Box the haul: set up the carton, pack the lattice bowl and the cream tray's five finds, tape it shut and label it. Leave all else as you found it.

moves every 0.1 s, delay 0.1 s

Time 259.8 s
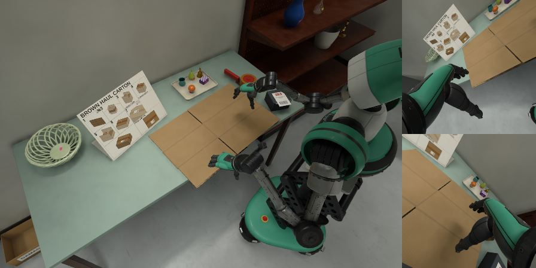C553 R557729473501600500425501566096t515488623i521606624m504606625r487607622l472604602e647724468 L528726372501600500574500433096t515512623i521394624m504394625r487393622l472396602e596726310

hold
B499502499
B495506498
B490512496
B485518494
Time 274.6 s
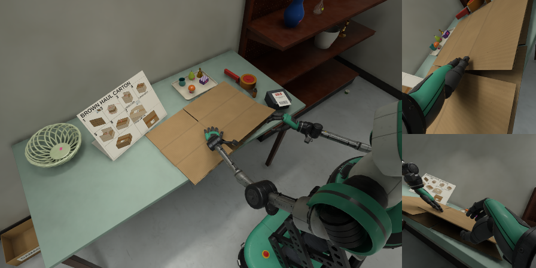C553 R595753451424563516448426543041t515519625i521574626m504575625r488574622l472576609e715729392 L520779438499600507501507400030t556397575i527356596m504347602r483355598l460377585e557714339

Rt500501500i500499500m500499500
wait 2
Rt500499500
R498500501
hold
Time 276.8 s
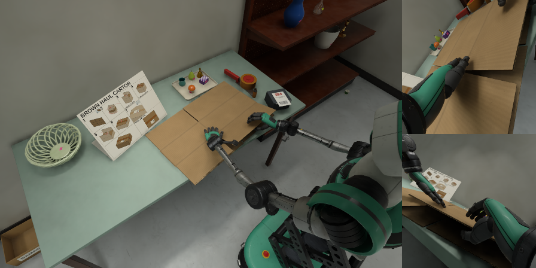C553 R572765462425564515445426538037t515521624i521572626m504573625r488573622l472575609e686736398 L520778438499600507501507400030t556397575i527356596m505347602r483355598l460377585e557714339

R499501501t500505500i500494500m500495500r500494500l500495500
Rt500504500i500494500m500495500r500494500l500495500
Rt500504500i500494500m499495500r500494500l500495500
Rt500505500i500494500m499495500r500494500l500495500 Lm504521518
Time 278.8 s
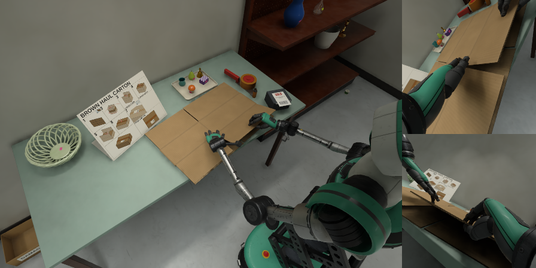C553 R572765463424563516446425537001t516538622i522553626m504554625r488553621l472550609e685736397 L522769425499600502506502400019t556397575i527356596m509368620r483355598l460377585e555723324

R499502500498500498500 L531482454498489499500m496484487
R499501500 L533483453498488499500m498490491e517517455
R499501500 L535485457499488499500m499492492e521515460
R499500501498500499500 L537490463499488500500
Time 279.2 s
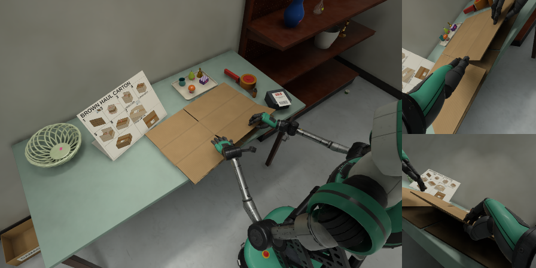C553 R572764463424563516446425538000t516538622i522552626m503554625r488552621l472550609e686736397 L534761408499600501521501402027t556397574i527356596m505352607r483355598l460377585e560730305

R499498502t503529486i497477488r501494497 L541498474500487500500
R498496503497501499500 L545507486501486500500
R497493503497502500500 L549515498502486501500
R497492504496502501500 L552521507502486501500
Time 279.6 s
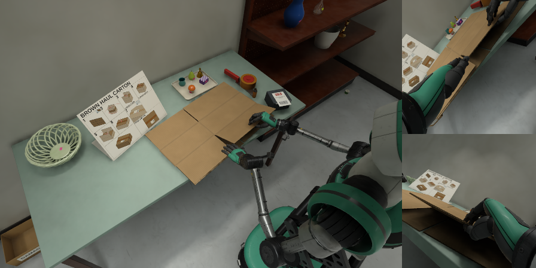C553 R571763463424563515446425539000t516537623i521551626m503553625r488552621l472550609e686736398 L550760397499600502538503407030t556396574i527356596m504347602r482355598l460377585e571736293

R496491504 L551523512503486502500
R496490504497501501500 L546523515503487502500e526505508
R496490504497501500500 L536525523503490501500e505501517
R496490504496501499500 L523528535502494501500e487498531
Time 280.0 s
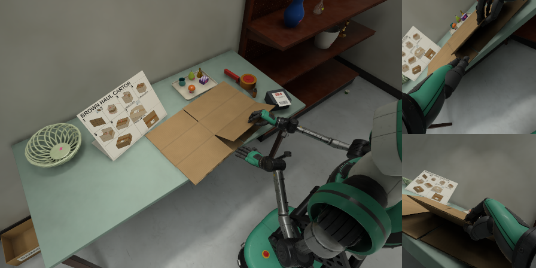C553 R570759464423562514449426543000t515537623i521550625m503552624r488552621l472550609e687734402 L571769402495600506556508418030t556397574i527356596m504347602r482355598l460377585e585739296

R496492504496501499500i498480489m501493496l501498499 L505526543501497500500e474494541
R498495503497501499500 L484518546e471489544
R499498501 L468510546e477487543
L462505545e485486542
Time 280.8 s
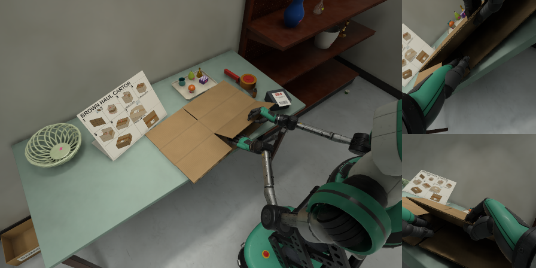C553 R569756466424564512448429547000t515537623i521550625m504552624r488552621l472550609e689731408 L559782433495600506560508420030t556397574i527356596m504346601r482355598l460377585e573731326

L502516496m500501501
L502512495
Li500502503
Li500503504
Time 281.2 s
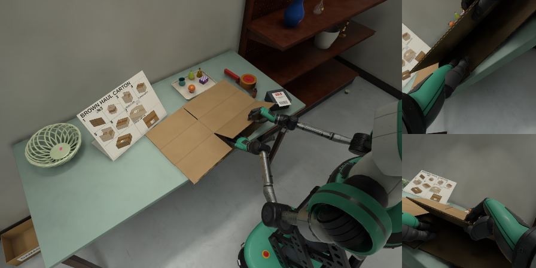C553 R569756465424564512448429546000t515537623i521550625m504552624r488552621l472550609e689731408 L558785434493599509559511420033t556397574i527354594m504342596r482353595l460377585e574732325

Lr500503504
R501499499 L501506496i500504505m501506508r500504505
R504494493499501500500 L506506489m501507508
R506487488 L509506484i500505505m501508509r500504504
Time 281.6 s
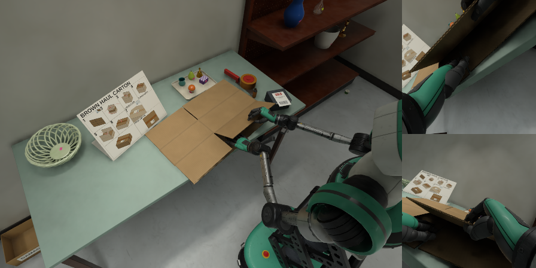C553 R569756465424564512448429547000t515537623i521550625m504552624r488552621l472550609e689731408 L558785434493599510559512421033t556397574i527354594m504342596r482353595l460377585e574732324

R501472491498501501500 L508507486m501508510
R493459496498502502500 Lm501510512r501505505
R489454500498502502500 Li500504505r501505506
R488457499498502501500 Li500504505
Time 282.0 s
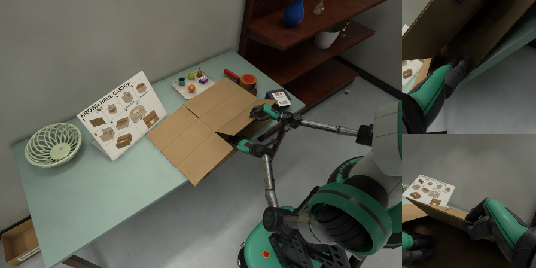C553 R569742462423563513450429549000t515537623i521550625m504551624r488551621l472550609e697720420 L561785431492599510560513421032t556397574i527356596m504343598r482354596l460377585e575734321

R487457497498501501500e500463535 Li500504505m502510511r501505506
R486456494t504529486i498482490m501495497l501498499 Li500504505m502511512
R485457491499501500500 Lm502511512
R485460490499501500500 L501507495m502512512
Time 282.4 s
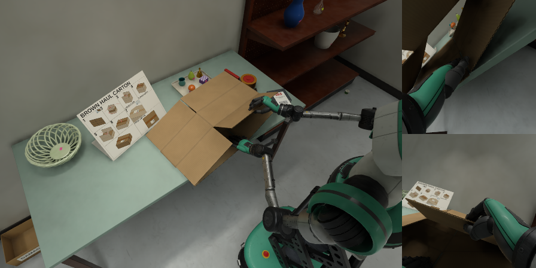C553 R565728460423562512451429551000t515537623i521549625m504551624r488551621l472550609e697710429 L560784431492599511560513421031t556397574i527356597m504344599r482355597l460377585e575734321

R486464490 L501504494i500504504m502512513
R488469491 L499500491i500504504m501513513
R492478494 L492494483m501513513r501504504e486499489
R496487496 L483491475t502500500i500502501e479498480
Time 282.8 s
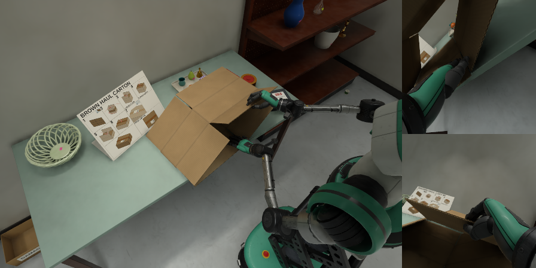C553 R559715456423562512451430551000t515537623i522549624m505551624r488551621l472550609e694702435 L560783429493599510559512420029t556396574i527359599m506347602r483357600l460377585e575734320

R498493498 L472494466t500499500i500499499m498510510r500501500e476498471
R499495498500500500500i497482491m500496498l501497499 L466499461i500497497m497508507r499497497
R500496498 L463503459i500497497m496507506r499496496
R500496499 L466507463m496506505
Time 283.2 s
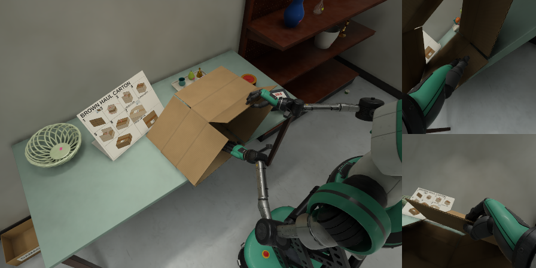C553 R558713455423563512451430551000t515537623i522549625m505551624r488551621l472550609e693701436 L550780417494599509559511420025t556396574i527358598m508354609r483357600l460377585e566733309

R500495498 L475515473498499499500m495505504
R498491497 L486521484m495504503r500499499
R493479490501500500500 L497519496m494503503
R487467482501499499500e487484510 L504513503
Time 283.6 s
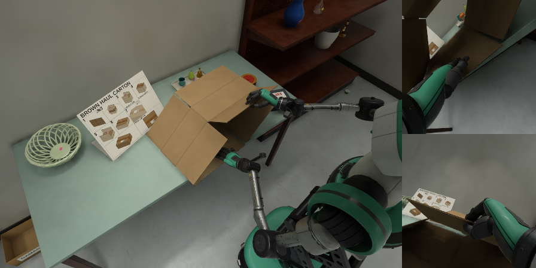C553 R558711453423563512451429551000t516537623i522550625m505551624r488551620l473549609e692701437 L542784409493599511558513420029t555396574i527357597m512346600r482355597l460377585e563732299

R483462475502499500500e482482511 L509509507m491507508
R482464472503499500500e479488508 L513508509m491508509
R480469469504498501500i497480490e474496504 L515507511m490508509
R478472466505498502500e470500501 L517507513m490509509r501502502
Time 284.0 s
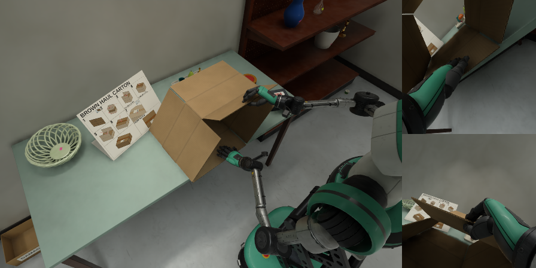C553 R550699444423563513450428548000t516537623i522550625m505551624r488550620l473548608e685696440 L546785413492599511559514420031t555396574i526356596m506344599r482354596l460377585e565733302

R475478465505499503500t504529486i497480489l500501501e466504498 L516507514m493509510
R473483464504499504500e464507494 L516507513i501502502m497509510
R470489464503499503500e462509491 L515507512m500509510r501502502
R469494465503499503500e461509489 L515506512i502502503m503511512
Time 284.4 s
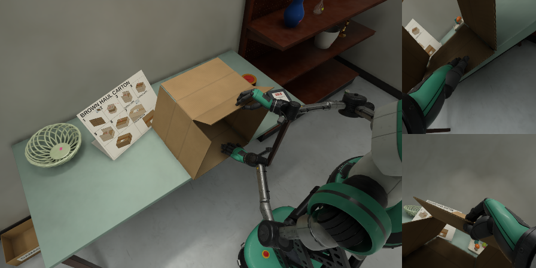C553 R540691431421559516452423543000t516537623i521550625m505551623r488549620l473549609e672697439 L552785419491599511560514421030t556396574i526356596m493345599r481355596l460377585e569735308

R467499465e459509486 L515507512i502502503m505511512r502502503e498496518
R466504464501500502500e459509482 L515507512m507511512r503502503
R465507464e460509479 L515507511i502501502m509511513
R466513466e463510477 L515508511m511511512
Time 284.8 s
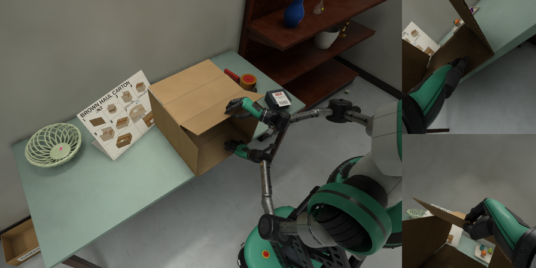C553 R525692416419556518454421540000t516537623i522550625m505551624r488550620l473549609e652702432 L558784424491599511561514422029t556396574i527356597m492346600r481355598l460377585e571734315

R467517468e466510475 L515508511i501503503m512511513
R474518473e474509478 L514508511i501502501m513511513r504501502
R495509492e496504494 L510508506i500505504m513511512
R517499513m500497499l501499499e518500512 Li501500499m512511512r502501500
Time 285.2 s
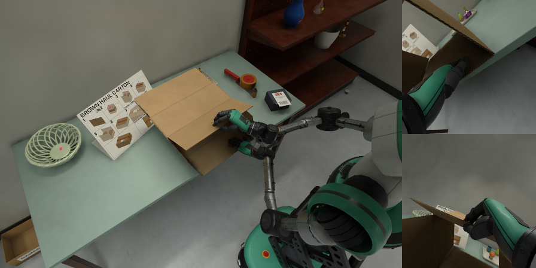C553 R516697407419556518454420540000t515537623i522549625m505551624r488551620l473549609e643705424 L562784428491599512561515422028t556396574i527358599m497347602r484356599l460377585e573734319

R530492526e531496521 L503509499i500500498m513511511r501504504
R533493529499499499500e534494522 Li500499498m512511511r500500499
R531492529500499499500e535492520 Li500499497m513510510r499499498
R530493529e535491518 Li500499497m513511510r499499497
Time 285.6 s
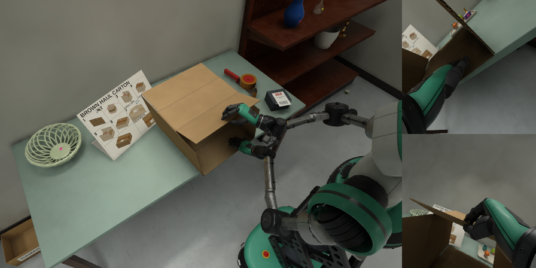C553 R527694416419556518454420539000t515537623i522549625m504552624r488551620l473549609e652703431 L562784429491599512561515422028t556396574i527358599m501347602r484357600l460377585e573734319

R530492528500499499500 Li500499496m513511510r499499497
R528492525 Lr499499497
R518494516 Li500499496r499504502
R507497506500500499500 Li500498496m508513512r498501499
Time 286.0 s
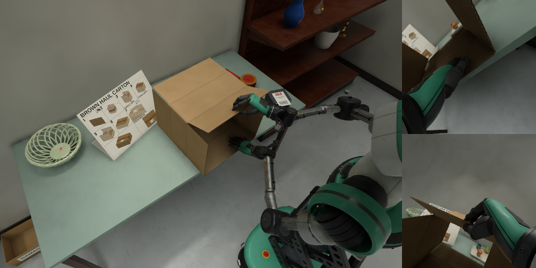C553 R539691427419556517453420539000t515537623i522550625m504551624r488550620l474549608e668700438 L562784429491599511561514422030t556396574i527357595m508345600r483356597l460377585e573734319

Li500499501r498498497
Li500499501m506513513r498497496
Li500501503m505514513r500499501
R499499499 L502504498m504514514r500500502
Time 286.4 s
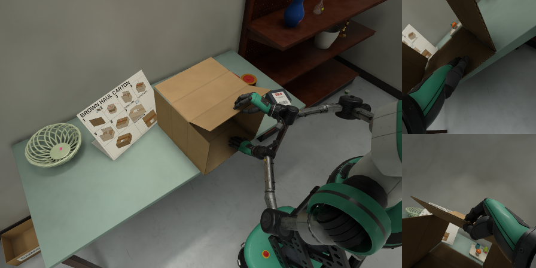C553 R539691426419557518453421538000t516537623i522550625m504551624r488550620l474548608e668699438 L562785429491599511561514422031t556396574i527355595m508345600r482354594l460377585e573734319

R493499495 L501493498495502496500m504515514r501501503
R489499491 L497480496497501492500m503515514
R490500491 L487468491503501485500
R494500494 L478460485510500477500m501510508
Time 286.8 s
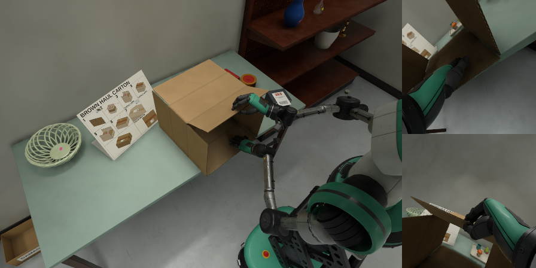C553 R536691424419556518453421538000t516537623i522550625m504551624r488550620l474548608e664700437 L561778427500599512561509421023t556396574i527356596m511359613r482355597l460377585e570734317

R497500497 L473455481515499472500m495495496
L472454479517498470500m494491493e477494463
R500501500 L474454478519497470500m494490491e481494461
L477455476521495470500m497491492
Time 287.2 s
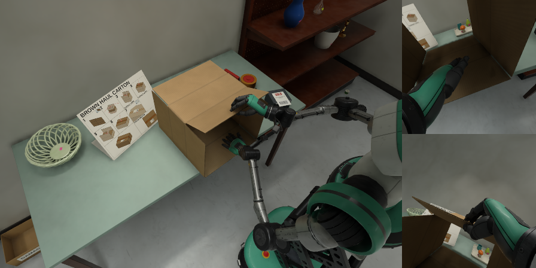C553 R535691423419556518453421538000t516537623i522550625m504551624r488550620l474548608e663700436 L553762421532590531565503424026t556396574i527356596m506354609r482355597l460377585e564733306

L482457472522492471500
L486458470522490471500
L490460468522489472500m500498497
L492461467521489473500
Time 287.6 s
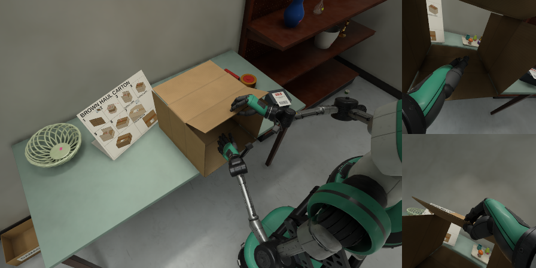C553 R535691423419556518453421538000t516537623i522550625m504551624r488550620l474548608e663700436 L548744412556559558574497432029t556396574i527356596m504347603r482355597l460377585e563732289

L493464464519490476500m500498497
L493467461517492479500m500499498
L493472456515493483500
L492475452513494485500m500499498
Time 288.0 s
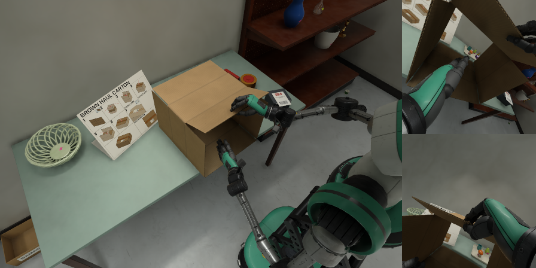C553 R535691423419556518453421538000t516537623i522550625m504551624r488550620l474548608e663700436 L545729398560524577580489441028t556396574i527356596m504348604r482355597l460377585e571731274

L492478450511495487500m500497497e531490464
L489480450509496490500e532491472
L480485454506497493500e524494482
Rt505530485i497479489m500498499l499500500 L470491459504499496500e511496491
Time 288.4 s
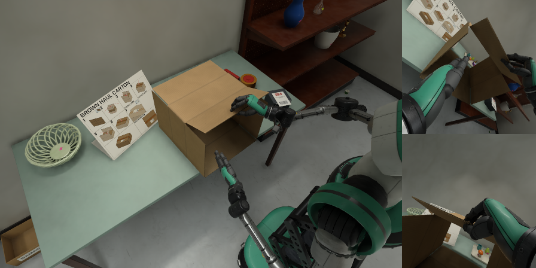C553 R535691423419556518453421538000t516537623i522550625m504551624r488550620l474548608e663700436 L541720379556504583582484446029t556396574i527356596m504347603r482355597l460377585e583727260

L461495464m500498497
L461498470501500499500
L474499483
L491499494m500499498
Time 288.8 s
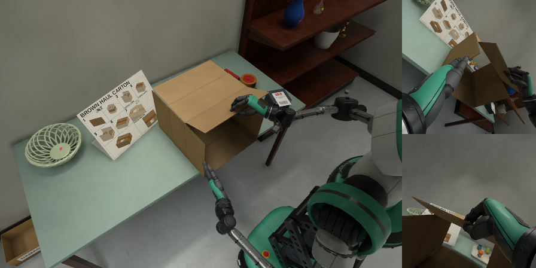C553 R535691423419556518453421538000t516537623i521550625m504551624r488550620l473548608e663700436 L526718366555500584582483446029t556396574i527356596m504348604r482355597l460377585e584726257

L500499500m500498497
hold
Lm500497496
hold
hold
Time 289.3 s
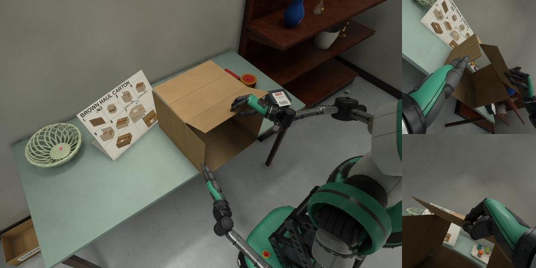C553 R535691423419556518453421538000t516537623i521550625m504551624r488550620l473548608e663700436 L525718365555500584582483446028t556396574i527356596m504349605r482355597l460377585e583726258

R500500499
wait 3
R499500499 L494498516500501500500
L489496532500503500500
R498500499 L493496539
